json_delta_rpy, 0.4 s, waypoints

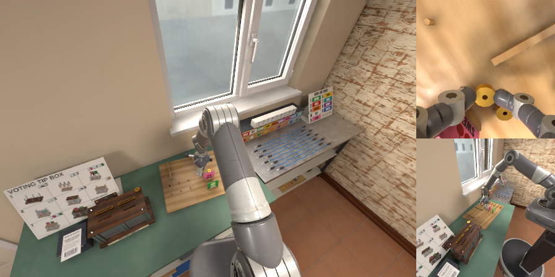R 645 85 56, 1 0 -100, 93 -37 1, 19, tips 0 -23 175, 30 109 168, 0 19 176, -30 108 169. Base. Camera 21 144 963, 71 -11 -70, -15 -99 0

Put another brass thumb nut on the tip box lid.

{"arm": {"position": {"x": -0.6, "y": 0.0, "z": 6.5}, "rotation": {"roll": -0.1, "pitch": 0.4, "yaw": -0.2}, "grip": 0.03, "thumb": {"thumb_x": 0.0, "thumb_y": 21.4, "thumb_z": -9.0}, "index": {"index_x": 0.0, "index_y": -12.5, "index_z": 6.9}, "middle": {"middle_x": 0.0, "middle_y": -31.5, "middle_z": -14.9}, "ring": {"ring_x": 0.0, "ring_y": -10.4, "ring_z": 5.7}}, "base": {"forward": 0.4, "left": 0.0, "turn_left": 0.0}}
